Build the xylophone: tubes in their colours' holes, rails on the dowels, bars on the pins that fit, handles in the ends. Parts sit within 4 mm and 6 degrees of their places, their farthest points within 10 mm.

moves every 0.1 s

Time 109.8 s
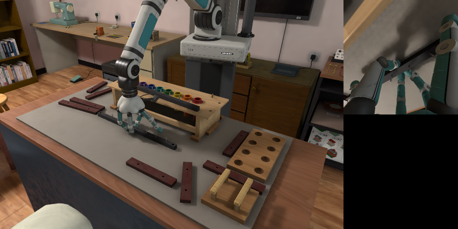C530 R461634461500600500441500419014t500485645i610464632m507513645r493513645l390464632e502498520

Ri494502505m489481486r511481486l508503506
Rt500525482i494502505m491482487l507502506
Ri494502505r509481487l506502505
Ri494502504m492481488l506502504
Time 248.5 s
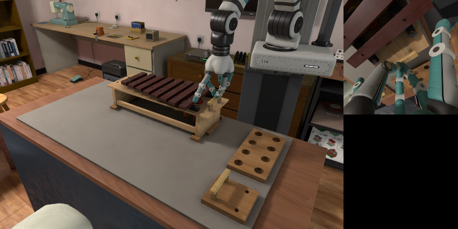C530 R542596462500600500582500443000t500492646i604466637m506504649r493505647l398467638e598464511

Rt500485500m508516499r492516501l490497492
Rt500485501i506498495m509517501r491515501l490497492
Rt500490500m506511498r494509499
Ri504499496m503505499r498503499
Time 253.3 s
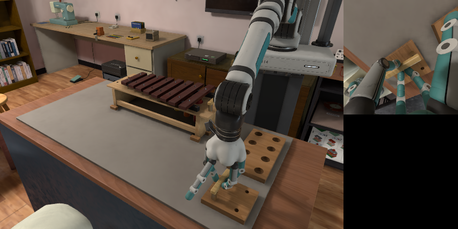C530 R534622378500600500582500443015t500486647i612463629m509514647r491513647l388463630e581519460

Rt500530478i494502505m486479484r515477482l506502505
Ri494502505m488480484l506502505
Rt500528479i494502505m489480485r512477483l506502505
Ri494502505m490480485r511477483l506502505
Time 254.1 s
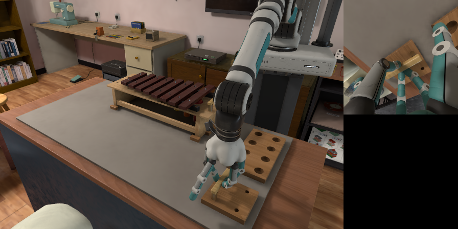C530 R534622378500600500582500443011t500488646i598468640m507513645r494512646l401468640e581519460

Ri493502504l507502504
hold
Ri495502502m492479486r509476483l504502502
R500495501
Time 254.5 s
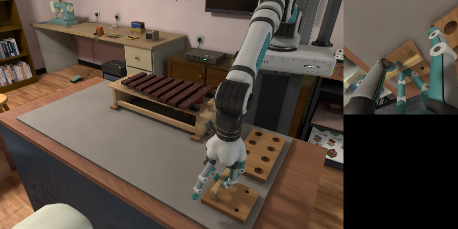C530 R535622378500600500582500443011t500488646i592470644m507512645r494512646l407470644e581519460

R500489501i497501501l503501501
R499481503
R498474504
R493470512m493479486r508475483
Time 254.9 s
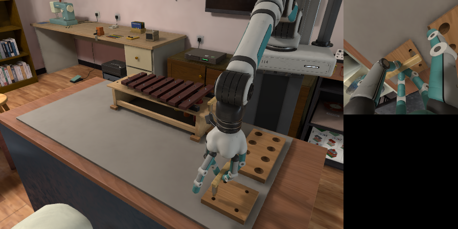C530 R534615378499600500582500443011t500487646i589471645m507512645r494512646l410471645e581514461

R485471525500500499500
R478474536
R474478542
R473481544
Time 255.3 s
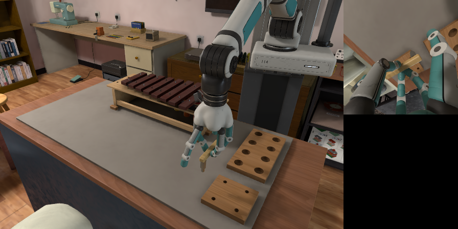C530 R525604392500600500582500443011t500487646i589471645m507512645r493512646l410471645e579502470

R473483544m494479486r507475483
R473484544
R473484544500499501500
R473485545m495479487r506475483
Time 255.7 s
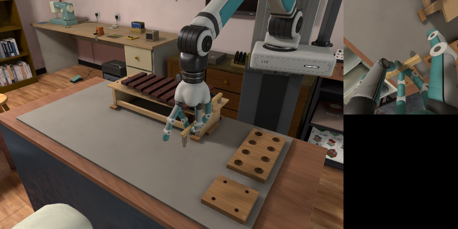C530 R513597411500600499582500443011t500487646i589471645m507512645r493512646l410471645e575492481

R473485545
R473485545
R473486545
R473486545m496479488r505475484
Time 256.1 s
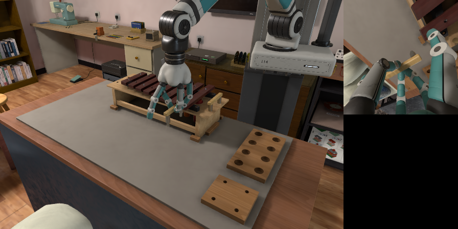C530 R501591430500600499582500443011t500487646i589471645m507512645r493512646l410471645e572486491

R473487545
R473487545501500501500
R474489545
R474489545500500501500
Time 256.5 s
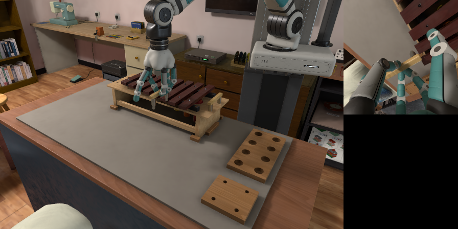C530 R488586450499600500582501443011t500487646i589471645m507512645r493512646l410471645e569484500

R474490546m497479488r504474484
R474492546
R473494546
R473495546
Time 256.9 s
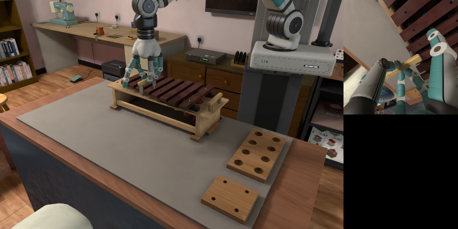C530 R476583470499600499582501443011t500487646i589471645m507512645r493512646l410471645e564484508

R474496546
R475496547500500501500t500529478m498479488r503474484
R475498547
R475499547
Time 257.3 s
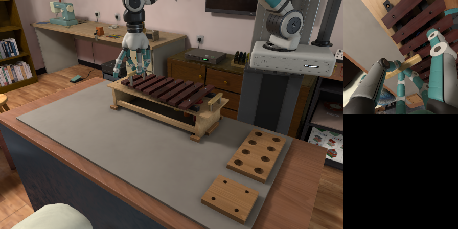C530 R464582490498600499582501443011t500487646i589471645m508512645r493512646l410471645e558487516

R475501547501500501500
R476503547m499479489
R477504547
R477506547
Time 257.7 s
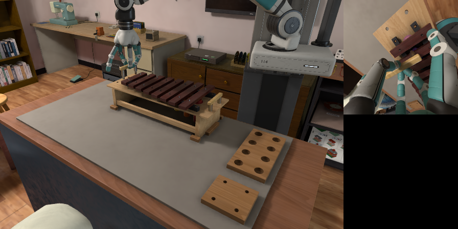C530 R453584511498600500582501444011t500487646i589471645m508512645r493512646l410471645e551494524

R477509547
R480514542500500501500m500479489r502474485
R483519535
R489519524
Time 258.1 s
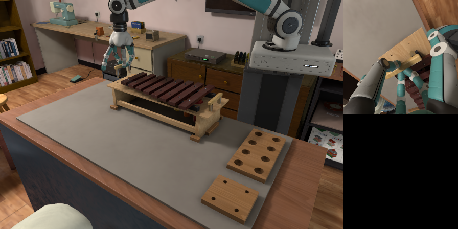C530 R443590529498600499583501444011t500487646i589471645m508512645r493512646l410471645e544505531

R496516511
R500509502
R502503500
Rm501479490r501474485
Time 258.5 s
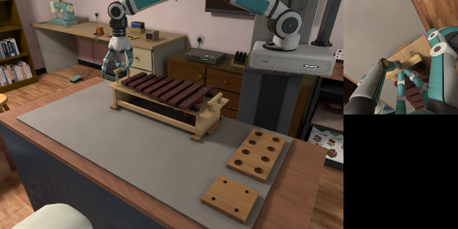C530 R442596532497600499582502444011t500487646i589471645m508512645r493512646l410471645e542508533

hold
hold
hold
hold
R502498499
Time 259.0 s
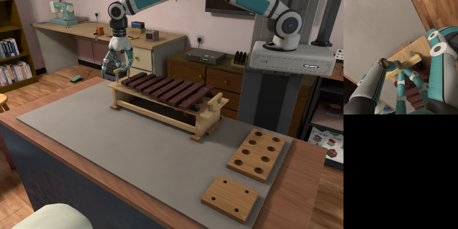C530 R442596532497600500582502443011t500487646i589471645m508512645r493512646l410471645e542508533

hold
Rt500529477m502479489r500474485
R501499500
hold
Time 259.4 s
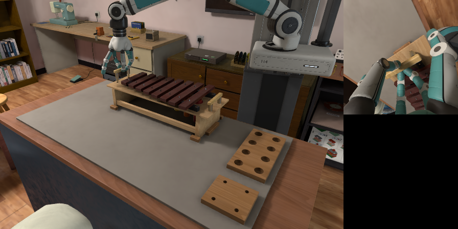C530 R442595531497600500582502443011t500487646i589471645m508511645r493511646l410471645e542507533

hold
Rm503480490r499474485
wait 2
R501501500
R501504500
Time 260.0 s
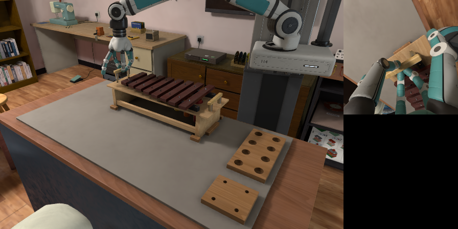C530 R442596531497600499582502443011t500487646i589471645m508511645r492511646l410471645e542508533

R501506500
R501505501m504480491r499474486
R501504501
hold
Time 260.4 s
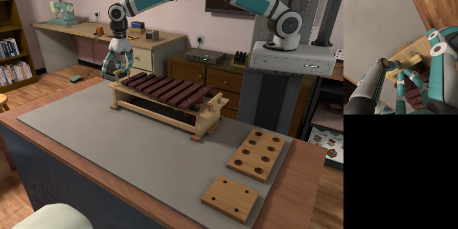C530 R441597531497600499582502444011t500486646i589471645m508511645r493511646l410471645e542509533

hold
hold
hold
R502499500t499530476m505480491r498474486
R502495500
